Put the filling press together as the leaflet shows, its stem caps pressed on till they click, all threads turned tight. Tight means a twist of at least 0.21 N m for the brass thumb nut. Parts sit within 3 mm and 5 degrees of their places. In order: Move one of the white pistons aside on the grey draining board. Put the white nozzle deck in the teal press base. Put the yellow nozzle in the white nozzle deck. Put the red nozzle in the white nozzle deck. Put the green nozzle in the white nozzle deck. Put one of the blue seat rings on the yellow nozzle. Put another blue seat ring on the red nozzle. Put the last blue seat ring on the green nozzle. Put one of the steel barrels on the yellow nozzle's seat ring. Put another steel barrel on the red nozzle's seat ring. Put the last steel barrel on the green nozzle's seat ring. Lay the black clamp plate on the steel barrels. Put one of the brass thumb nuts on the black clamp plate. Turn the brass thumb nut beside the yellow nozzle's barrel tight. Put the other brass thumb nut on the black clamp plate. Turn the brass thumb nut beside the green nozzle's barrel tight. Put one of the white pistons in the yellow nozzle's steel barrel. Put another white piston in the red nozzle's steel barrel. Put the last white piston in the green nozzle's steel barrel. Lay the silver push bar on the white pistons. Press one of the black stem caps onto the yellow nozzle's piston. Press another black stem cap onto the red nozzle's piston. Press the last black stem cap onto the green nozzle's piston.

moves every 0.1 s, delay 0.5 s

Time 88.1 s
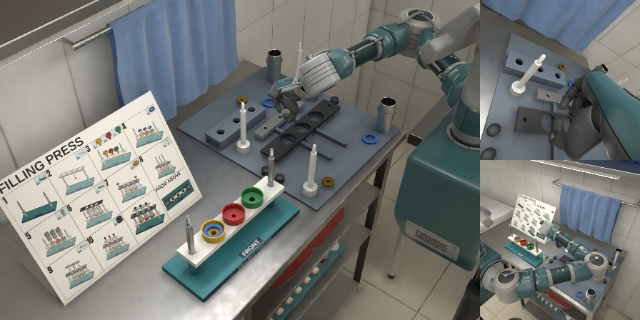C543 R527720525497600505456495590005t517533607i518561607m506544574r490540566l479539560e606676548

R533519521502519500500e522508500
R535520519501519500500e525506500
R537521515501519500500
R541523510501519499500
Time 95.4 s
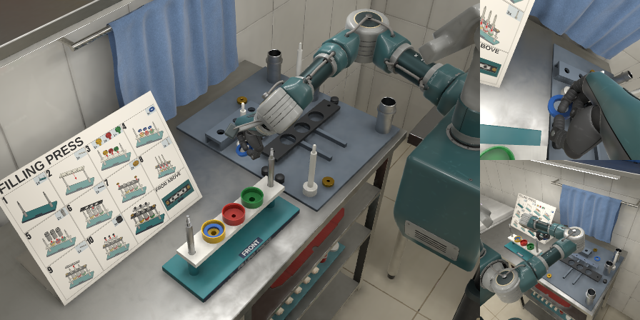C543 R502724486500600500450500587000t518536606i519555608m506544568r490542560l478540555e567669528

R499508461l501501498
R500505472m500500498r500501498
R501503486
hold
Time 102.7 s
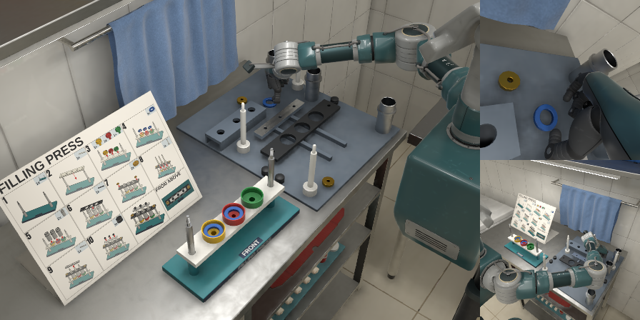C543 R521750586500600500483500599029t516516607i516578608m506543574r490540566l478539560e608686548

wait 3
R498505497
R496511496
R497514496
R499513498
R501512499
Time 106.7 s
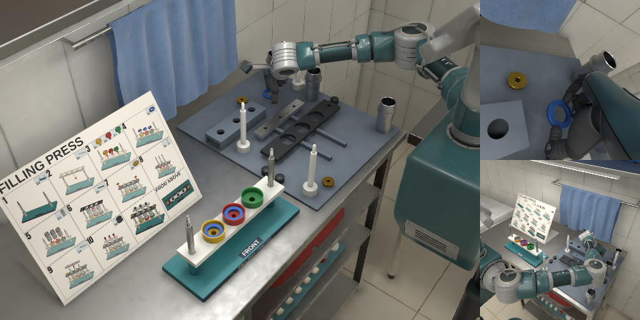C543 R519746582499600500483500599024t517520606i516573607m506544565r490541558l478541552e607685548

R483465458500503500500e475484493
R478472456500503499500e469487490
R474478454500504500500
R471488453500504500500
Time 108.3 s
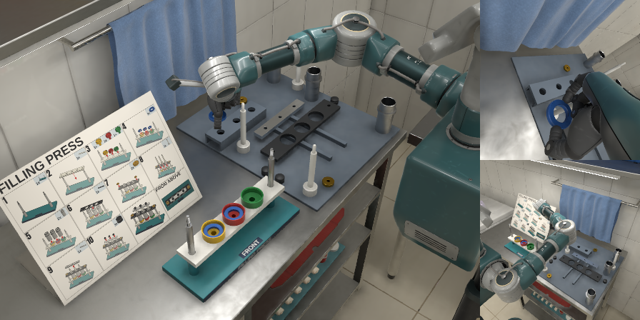C543 R484717513500600500502500600024t517520606i516573607m506544565r490541558l478541552e562664522

R514513454500504501500
R529511460500503501500
R541507469500503500500
R548505475499503500500
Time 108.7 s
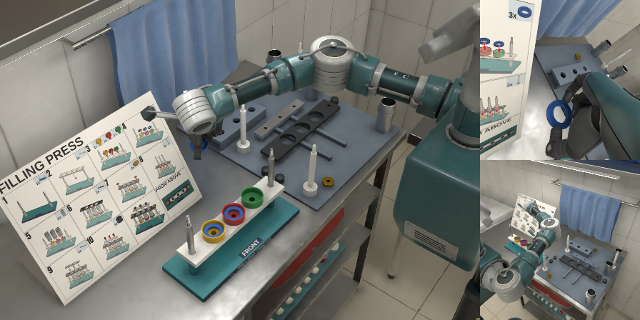C543 R474724490500600500508500600024t516520607i517573607m506544565r490542557l478542552e547670501

R551504482499503500500
R550504487500503499500e509480516
R540505492e508486513
R528506495e506496510
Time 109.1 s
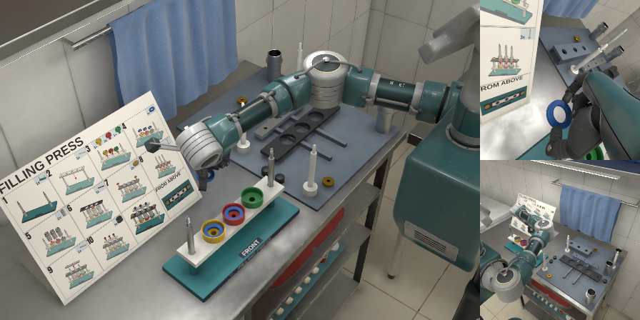C543 R484729473499600501513500599024t516520607i517573607m506544565r490542557l478542552e546675499

R515505498e502501504
hold
hold
hold
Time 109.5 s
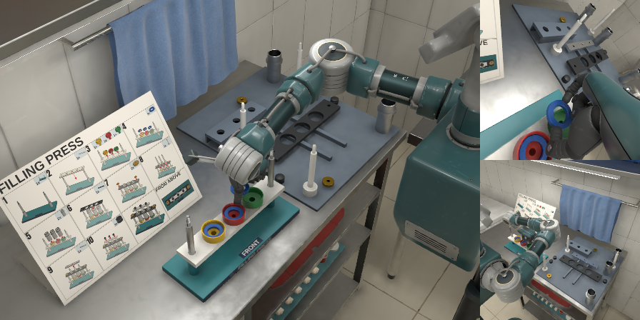C543 R502730468499600501517500599024t516520607i517573607m506544565r490542557l478542552e549671504

hold
hold
R501500499
hold
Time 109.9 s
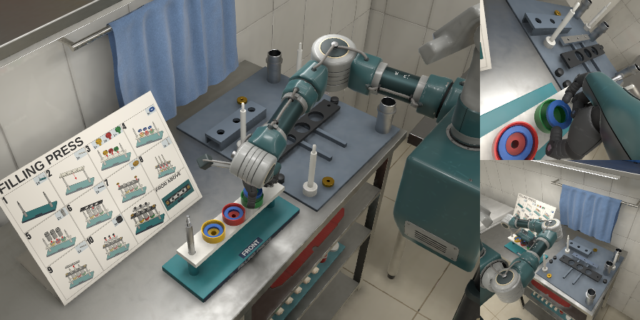C543 R507732467500600500517500599024t516520607i517573607m506544565r490542557l478542552e550670507

hold
R501500500
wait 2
R500502500
R500504501
R500505501
R500504500t501503499
hold
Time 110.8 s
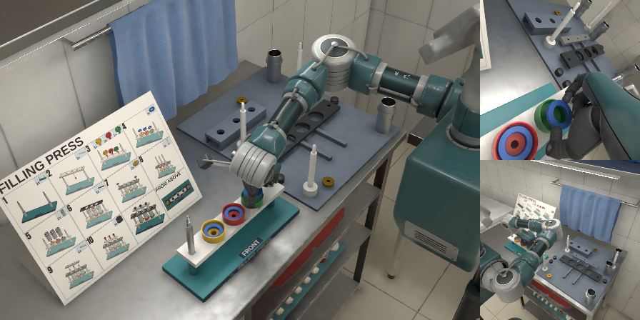C543 R507732467500600500517500599024t516520607i517573607m506544565r490542557l478542552e550670507

hold
hold
Rt500502500i500498500
Rt499500500i500499500
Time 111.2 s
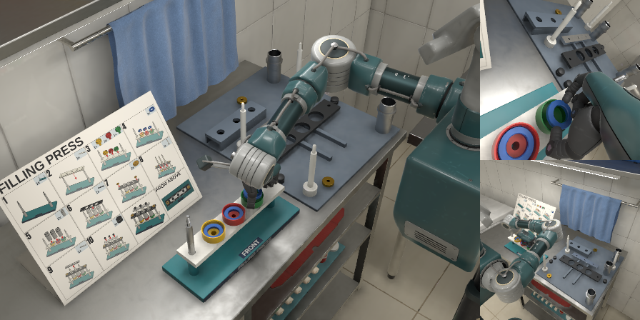C543 R507734468500600500517500599024t516520607i517573607m506544565r490542557l478542552e550671507

Rt500499500i500501500
Rt500498500i500502500
Rt499498500i500502500
Rt498497500i500502499
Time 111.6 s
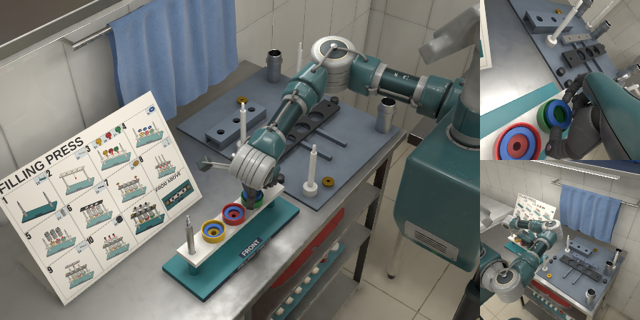C543 R507734468500600500517500599024t516520607i517573607m506544565r490542557l478542552e550671507

Rt500498500i500502500m500499503r500500502l500500502
Rm500499506r500499504
Ri499501500m500500506l501498504
Rm500500506r501497504l500499503
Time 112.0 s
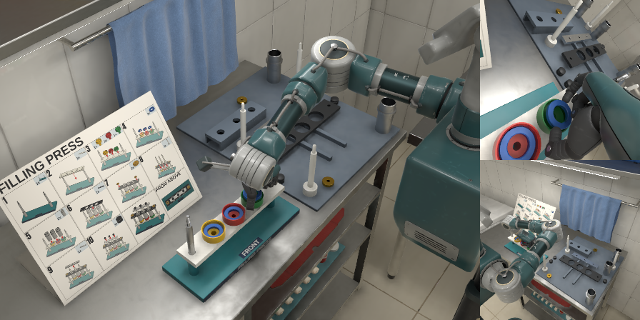C543 R507734468500600500517500599026t516519607i517575608m506544565r490542557l478542552e550671507

Rr500498504
Rr500499503l500500502
R501495499m500500501
R501487499r500501501
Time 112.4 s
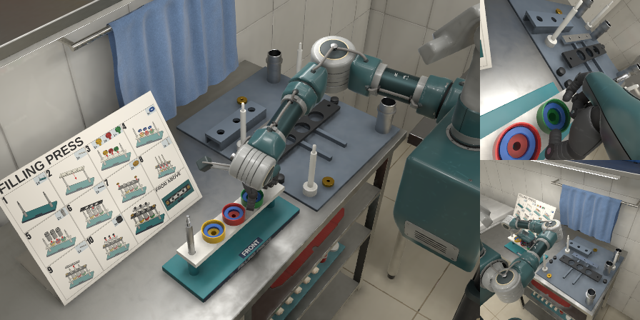C543 R507734468500600500517500599029t516516607i517577608m506543569r490541560l478541554e550671507

R500478499r500501501l501500501e501483499
R500472499500501500500r500501501e502474498
R500468499r500500501e504472499
R501467499r500500501l500499501e505473499
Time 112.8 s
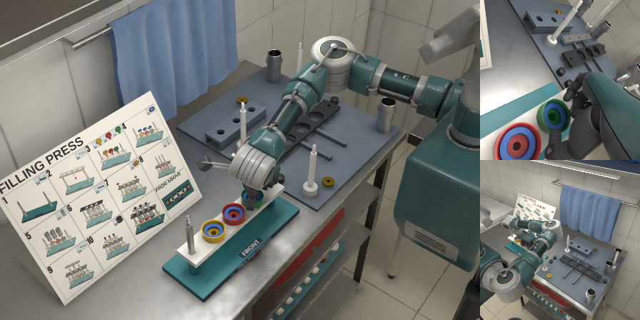C543 R507734468500600500517500599029t516516607i516578607m506543573r490539564l478540557e550671507

R501470499e505474498
R500477499e505478498
R500485499e503487498
Re502495500
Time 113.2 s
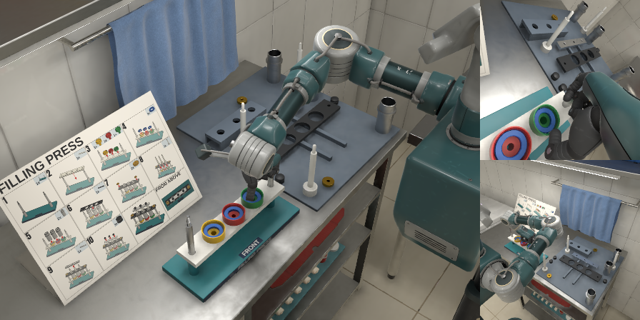C543 R507725468500600500518500598029t516516607i516578607m506543574r490540565l479540558e551665507

hold
hold
hold
Ri500500501
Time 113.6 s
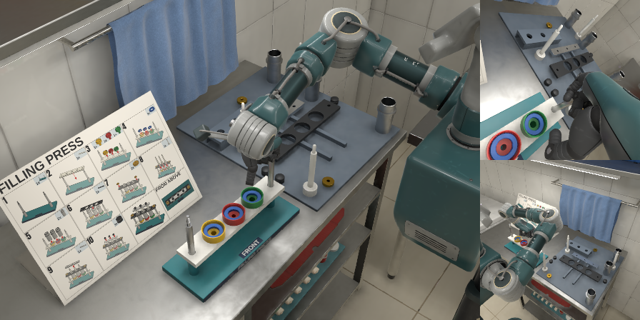C543 R507713468500600500518500598029t516516607i516578607m506543574r490540566l478539559e553653506

Rt501498504i500503506m500500505
Rt503491512i501512514m499505522
Rt500482516i504521516m498527543
Rt497476511i505521509m498552543
Rt499482504i505511503m499554526
Rt499490500i504503501m502533507
Ri503503499m502516500
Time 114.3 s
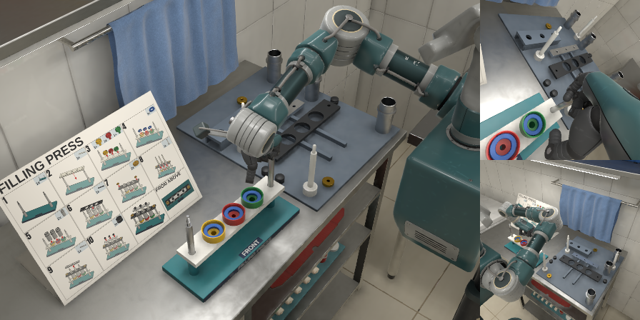C543 R507713468500600500518500598032t517515609i516580612m506543577r490540566l478539559e553653505

hold
Ri501503499m501504500
R500500501
R495503510500499500500
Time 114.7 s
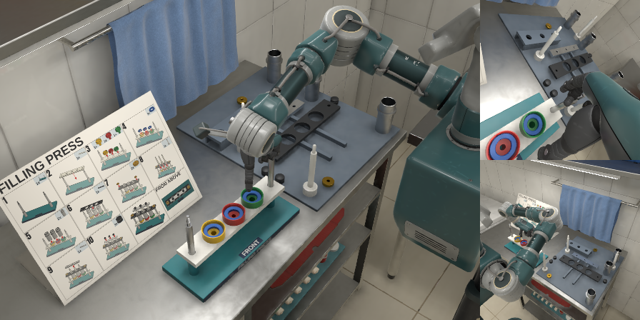C543 R507713468500600500518500598090t515492624i521603625m504590625r490540566l478539559e553653505

R489507521500497500500
R485511536500495500500
R486512547500494500500e515497521
R493510554500493501500e522489525
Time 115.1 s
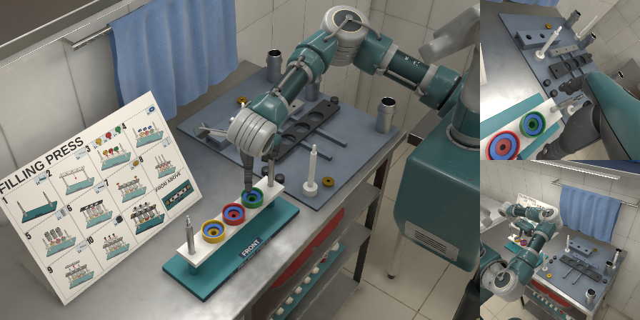C543 R507713468500600500518500598096t515488623i523603625m506606625r490540566l478539559e553653505

R502505555500491501500t500506501i500497501m500497500e528490530
R512501555500490500500t500512501i500491501m500492500e534494535
R519497554500490500500t500515501i500488501m500488500e540495537
R524495552500490500500t500512500i500490500m500488500e545495536
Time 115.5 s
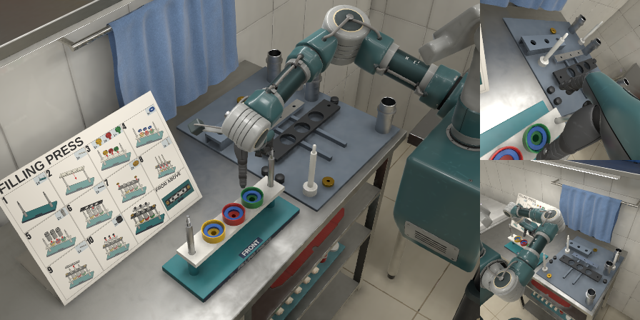C543 R502716476500600500514500599096t515488623i524605624m506606625r490540566l478539559e555654510

R526493550501489500500t500511500i500491499m500488500e549496533
R527492550501489500500t499506500i500490500m500489500e552497530
R526492550500488500500t500506500i500500499m500499500e552500526
R524492551500488500500t500510500i500499500m500498500r500500497l501500498e553502523
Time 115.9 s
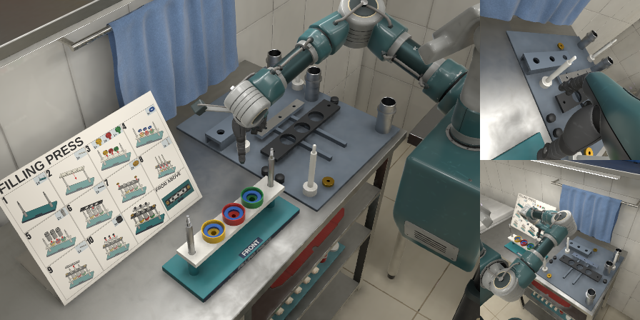C543 R503718502500600500500500600087t515497624i524598626m506601625r490540566l478539559e571650526

R523493551500488500500t500499500r500501500l501500500e550505518
R519494553500488500500t500502500i500495500m500496500r500500499e547507514
R516495554500488500500t500496500r500500501e542510511
R512497555501489500500r500500501l500500501e534510508
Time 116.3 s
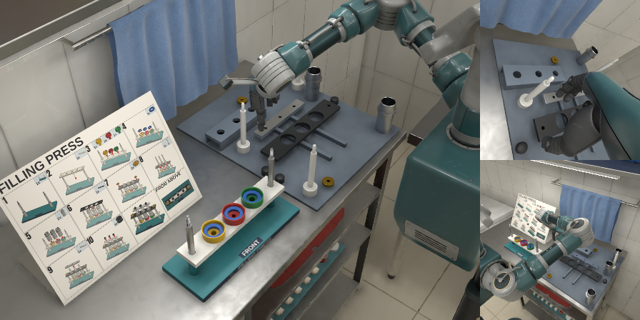C543 R512716522500600500486500599063t515509624i524587625m506587625r490540566l478539559e586649536

R508499556501489500500
R505501556501489500500
R503502556500489501500
R502504556500490501500
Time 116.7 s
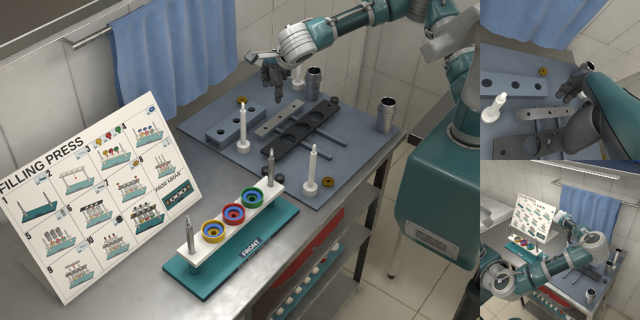C543 R521713544500600499468501595057t515513625i524585625m506585625r490540565l479539559e608650545

R501507556501491500500e496511502
R501510555501492500500e489512502
R500511554501492501500e484514502
R502514552501494501500
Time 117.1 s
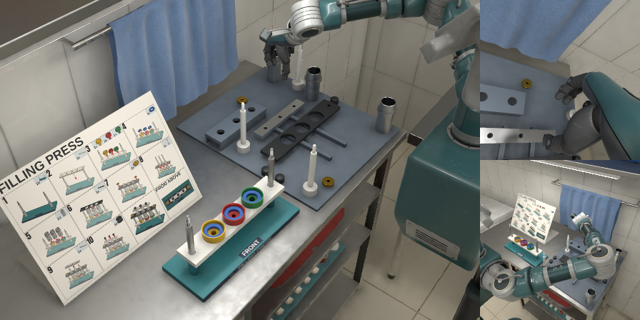C543 R524713568501600500453501588057t515511625i524583625m506583625r490540566l479539560e619655548

R503515548501496500500
R502515537
R501512524
R500506511
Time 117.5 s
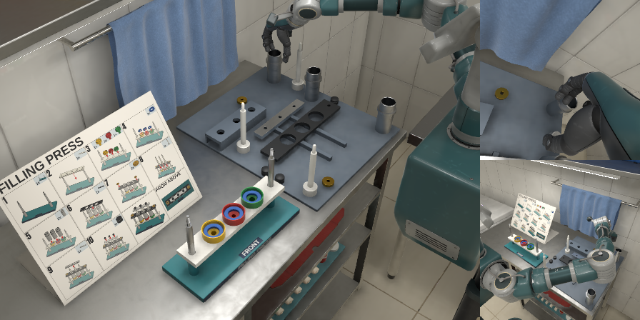C543 R524716593501600499441501581057t515511625i524583625m506583625r490540566l479539560e618660549

R500501502
hold
hold
R500500498500499500500
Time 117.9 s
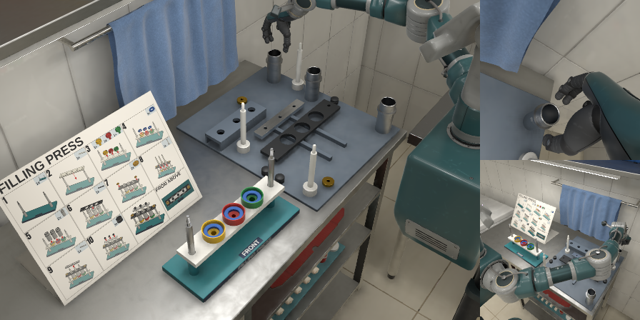C543 R525722614501600499436501577057t515511625i524583625m506583625r490540566l479539560e610667549

hold
R498504497
R495513495
R495521495t500504500i500495500m500495500
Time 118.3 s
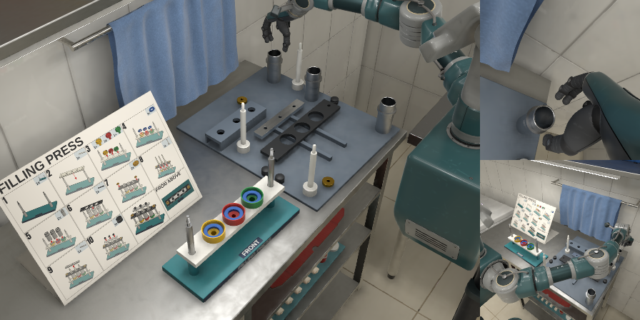C543 R525724617500600500436500577057t515511625i524583625m506583625r490540566l479539560e607669548

R497523497
R500518499t500504500i500495500m500495500
R501508498t500504500i500495500m500495500
Rt500504500i500495500m500495500
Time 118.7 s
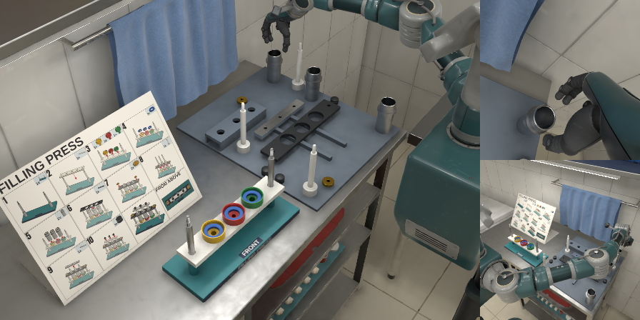C543 R524726617500600500436500577057t515511625i524583625m506583625r490540566l479539560e606670548

Rt500504500i500495500m500495500
Rt500504500i500496500m500495500
Rt500505500i500501500m500500499
Rt500505499i500498500m500498499r500500499
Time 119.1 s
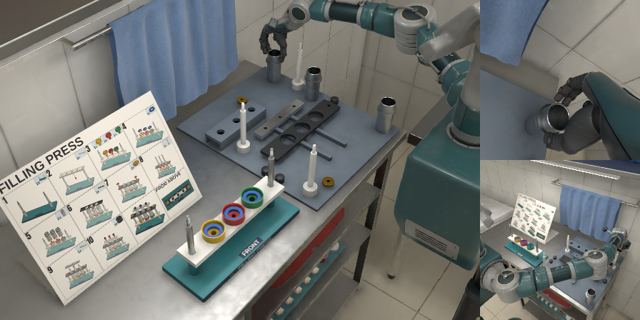C543 R523735616500600500436501577048t515515625i524577625m506578625r490540566l479539560e605674548

Rt501513497i499494499m500493498r500500497l500500498
Rt501521495i499488498m500488497
Rt501521495r500500497l501500497
Rt501522494i499487497m499487496r500500497
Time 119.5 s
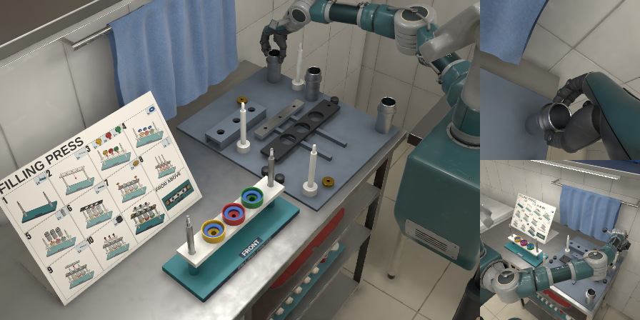C543 R523734616500600500436500577040t515518625i524573625m506573626r490540566l479539560e605674548

Rr500500497l501501497
Rt501515497i499492498m500491498r500500497
R501498497r500500497l500500498
Rt501516497l500500498
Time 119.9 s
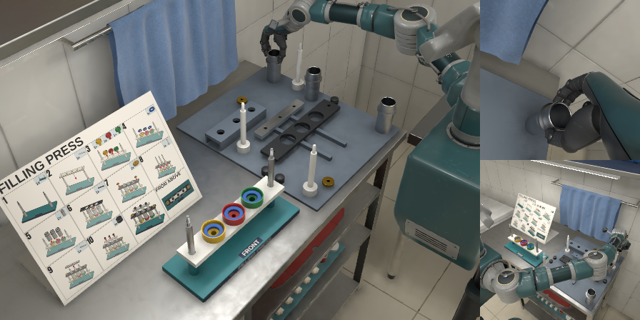C543 R523735616500600500436500577037t516521624i524572625m506573625r490540564l479539558e605674548

Rr500501497l500500498
R500498498
Rl500501498
R500496498
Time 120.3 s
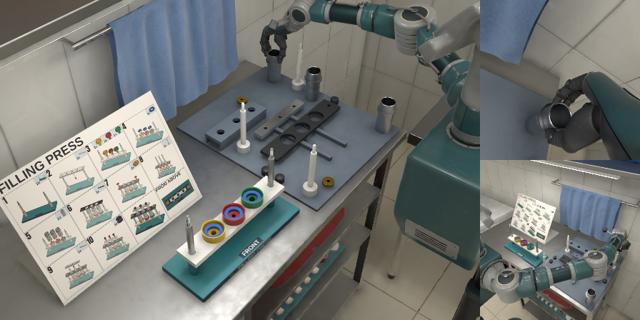C543 R523735616500600500436500577037t515520624i524572625m506573625r490540560l479540554e605674548

R500487497r499501499
R498477494
R492469485t501518496i499492498m499491497r499502499l500501500e500484499
R484467474t502520495i498490498m499490496e497480498
R477469464500499500500t502522495i498489498m500488497e496481497
